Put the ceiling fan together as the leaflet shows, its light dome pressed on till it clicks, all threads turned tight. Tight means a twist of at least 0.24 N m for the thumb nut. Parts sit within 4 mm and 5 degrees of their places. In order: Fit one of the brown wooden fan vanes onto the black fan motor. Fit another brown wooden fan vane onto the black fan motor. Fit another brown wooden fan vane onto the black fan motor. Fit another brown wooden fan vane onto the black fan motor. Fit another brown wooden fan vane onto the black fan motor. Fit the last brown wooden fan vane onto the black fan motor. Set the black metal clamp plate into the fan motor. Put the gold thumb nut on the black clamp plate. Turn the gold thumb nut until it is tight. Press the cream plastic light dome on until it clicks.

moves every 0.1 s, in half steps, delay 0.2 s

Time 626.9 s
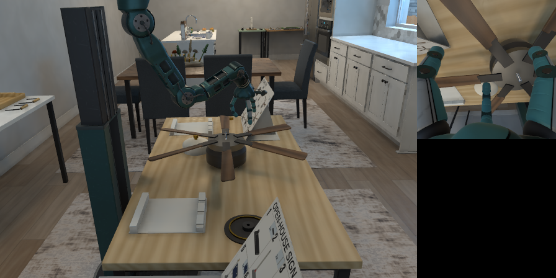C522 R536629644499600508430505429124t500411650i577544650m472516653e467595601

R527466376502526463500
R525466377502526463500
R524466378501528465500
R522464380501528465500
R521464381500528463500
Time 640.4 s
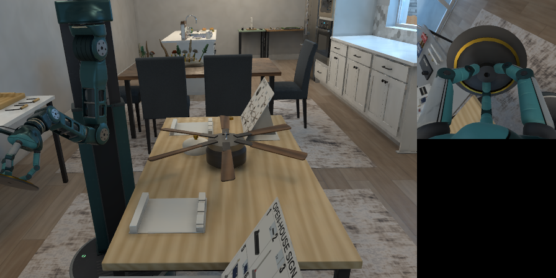C522 R347618479479571433487566574031t500477652i521512652m479512652e377626582

Ri472485483m528487484 B494501499
Ri472485483m528487484 B486501500
Ri472485483m528487484 B477501502
Ri472485483m528487484 B468500504
R498496507i472485483m528487484 B460500505
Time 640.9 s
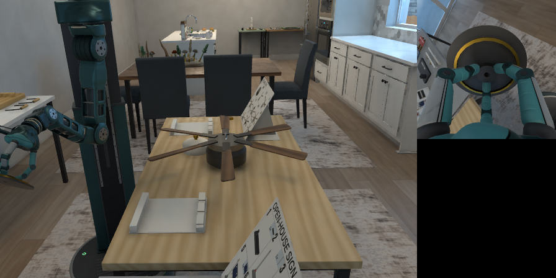C522 R343619482477571433489566574031t500477652i521512652m479512652e375626586

Ri472485483m528487484 B454500504
Ri472485483m528487484 B448500503
Ri472485483m528487484 B443500504
Ri472485483m528487484 B437500504
Ri472485483m528487484 B433499504
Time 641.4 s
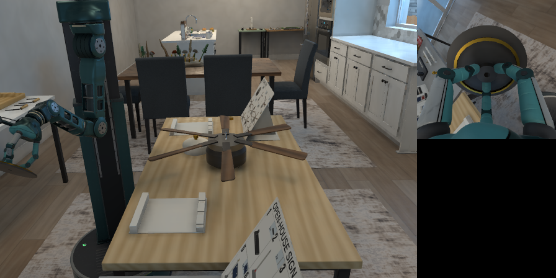C522 R336618502477571433489566574031t500477652i521512652m479512652e368626606

Ri472485483m528487484 B430499503
Ri472486483m528487484 B428499502
Ri472486483m528487484 B426499500
Ri472485483m528487484 B426499501
Ri472485483m528487484 B427499500
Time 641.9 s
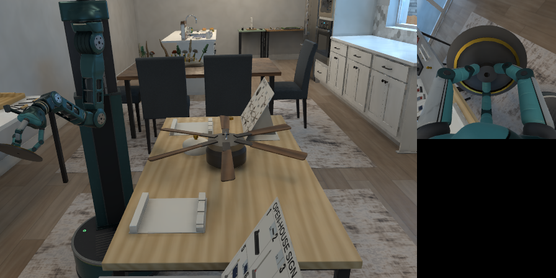C522 R325618536478571433488566574031t500477652i521512652m479512652e357626639

Ri472486483m528488484 B429500499
Ri472486483m528488484 B431500498
Ri472486483m528488484 B435500499
Ri472485483m528488484 B439500501
Ri472485483m528488484 B445500500
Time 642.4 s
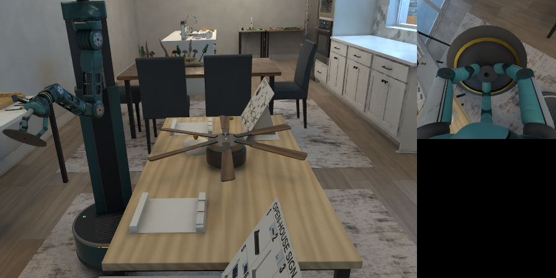C522 R312618572478571433488566574031t500477652i521512652m479512652e344626675

R502502499i472486483m528488484 B451500500
Ri472486483m528488484 B457500500
Ri472486483m528488484 B464500500
Ri472486483m528488484 B472500500
Ri472486483m528488484 B480500500
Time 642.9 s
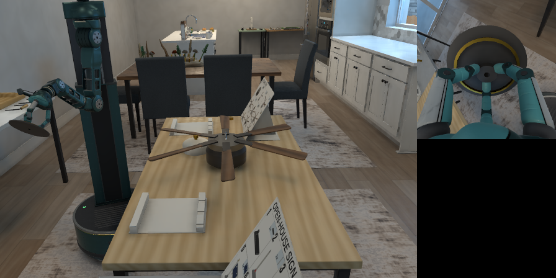C522 R303618599478571433488566574031t500477652i521512652m479512652e335626701

Ri472486483m528488484 B489500500
Ri472486483m528488484
Ri472486483m528488484 B502500504
Ri472486483m528488484 B506500511
Ri472486483m528488484 B510500520
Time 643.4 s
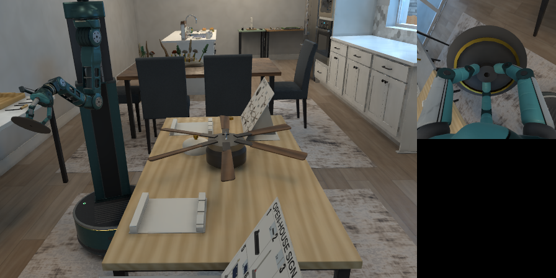C522 R301618607478571433488566574031t500477652i521512652m479512652e332626710

Ri472486483m528488484 B513500528
R503500500i472486483m528488484 B516500536
R504502499500498500500i472486483m528488484 B520500543
Ri472486483m528488484 B523501549
R502502499i472486483m528488484 B526501556
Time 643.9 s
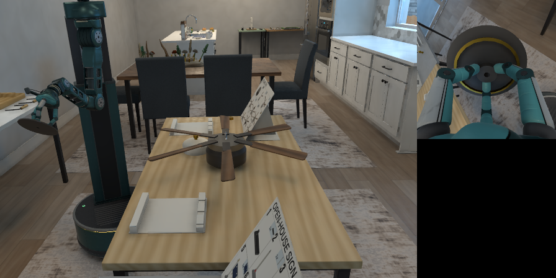C522 R313618600484571431482566573031t500477652i521512652m479512652e337626705

Ri472486483m528488484 B528501561
Ri472486483m528488484 B530501566
Ri472486483m528488485 B533502572
Ri472486483m528488485 B535502577
Ri472486483m528489485 B536502579
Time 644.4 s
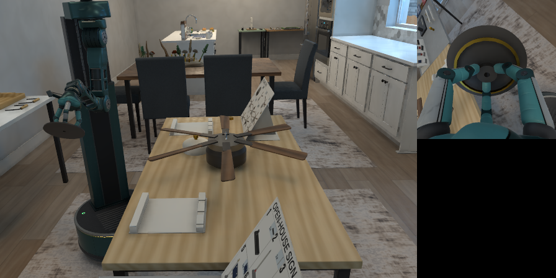C522 R349618587499571430467566567031t500477652i521512652m479512652e349626695

R504500502i472486483m528489485 B537503582
R503500503i472486483m528489485 B539503586
Ri472486483m529489485 B540503586
Ri472486483m529489485 B540503587
Ri471486483m529489485 B540503588
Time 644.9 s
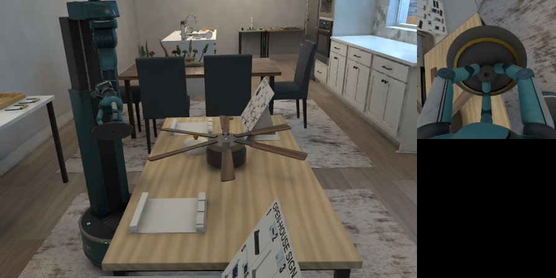C522 R396618582517571432451566557031t500477652i521512652m479512652e371626685

Ri471486483m529489485 B540504587
Ri471486483m529489485 B540503586
Ri472486483m529489484 B539503583
Ri472486483m529489485 B537503580
R498500501499500498500i471486483m529489485 B535503578
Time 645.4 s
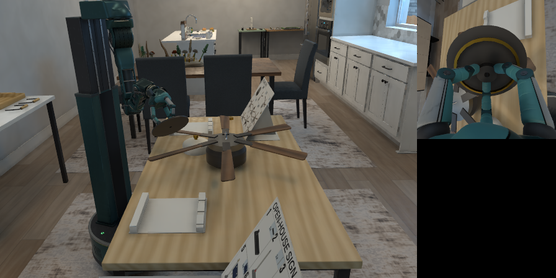C522 R458618594539571442434566536031t500477652i521512652m479512652e396626682

Ri471486482m529489484 B534503573
Rt500519492i471486483m529489485 B532503568
Ri472486483m529489484 B530502563
Ri471486483m529489485 B527502557
Ri471486482m529489484 B524502551
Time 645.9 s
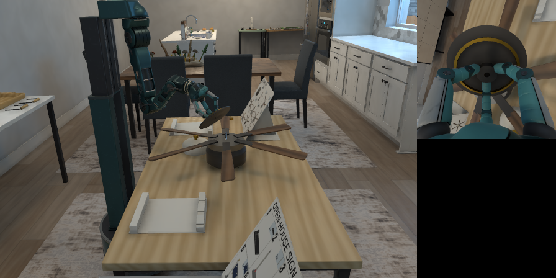C522 R502618618554571455427567516031t500477652i521512652m479512652e418626686

Ri471486482m529489484 B521502546
R496498498i471486483m529489484 B518502538
Ri472486483m529489484 B515501531
Ri471486483m529489484 B511501524
Ri471486482m529489484 B508501518
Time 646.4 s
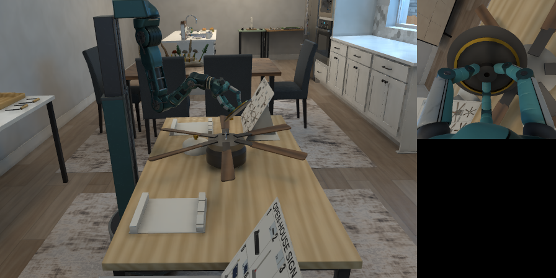C522 R527618641562571465425567503031t500476652i521512652m479512652e431626692

R496500498i471486482m529489484 B505501511
Ri471486483m529489484
Ri472486483m529489484
Ri472486483m529489484
Ri471486482m529489484
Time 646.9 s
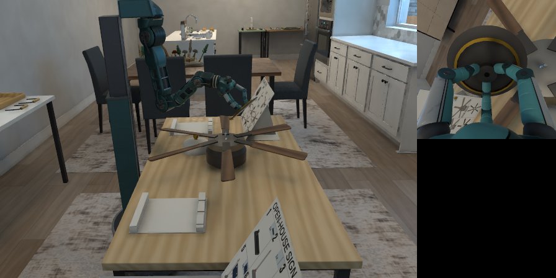C522 R533618648563571469425567499031t500476652i521512652m479512652e436626694

Ri471486482m529489484
Ri471486483m529489484
Ri472486483m529489484
Ri472486483m529489484
Ri471486483m529489485
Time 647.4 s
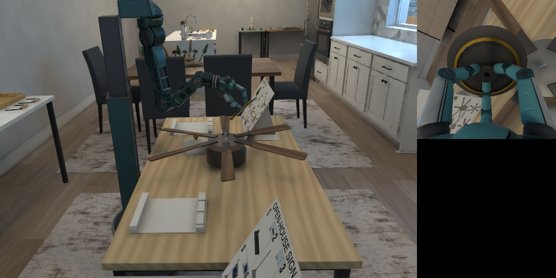C522 R533618648564571469425567499031t500476652i521512652m479512652e435626694

Ri471486483m529489485
Ri471486483m529489485 B500500500
R500490500i471486483m529489484
R499476498i471486483m529489484
R489464491501504502500i472486483m529489485
R477462480502508506500i472486483m529489485
R463476463505512512500i471486483m529489485
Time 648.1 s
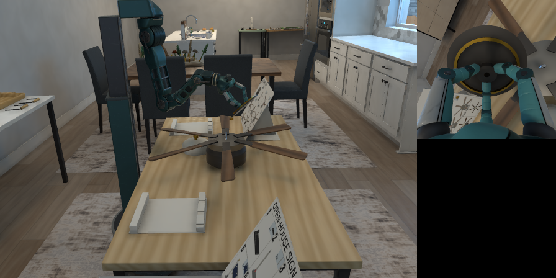C522 R533616648564571469425567499031t500476652i521512652m479512652e437626694

R451500450509514519500i471486483m529489485
R450526443518514530500i471486483m529489484
R456542443526514539500i472486483m529489484
R467548450528512544500i471486483m529489485
R475550456531510547500i471486483m529489485
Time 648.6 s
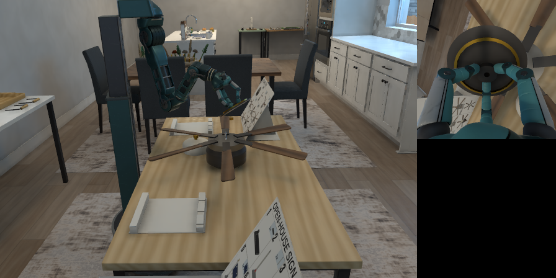C522 R522614637546583471416552514031t500476652i521512652m479512652e443624687

R481550466530506546500i471486483m529490485
R485550473527506540500i471486483m529490485
R488550484522504531500i471486483m529490485
R491548489516502521500i471486483m529490485
R493538495509502513500i471486483m529490485
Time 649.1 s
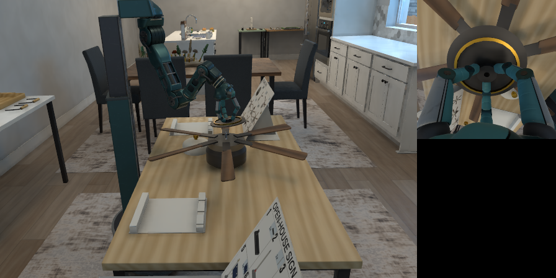C522 R515628627509599493405510529031t500476652i521512652m479512652e455616673

R497526497i471486483m529490485
R500514500501500502500i471486483m529490485
R498508501i471486483m529490485
Ri471486483m529490485
Ri471486483m529490485
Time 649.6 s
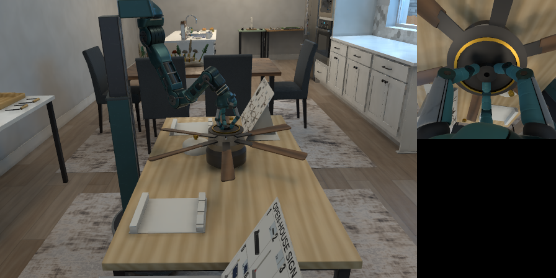C522 R514636627500600500405500530031t500476652i521512652m479512652e456615670

Ri471486483m529490485
Ri471486483m529490485
Ri471486483m529490485
R500500500i471486483m529490485
Ri471486483m529490485
Ri471486483m529490485
Ri471486483m529490485
R500504500i471486483m529490485
R500508500i471486483m529490485
R500512500i471486483m529490485
R500512500i471486483m529490485
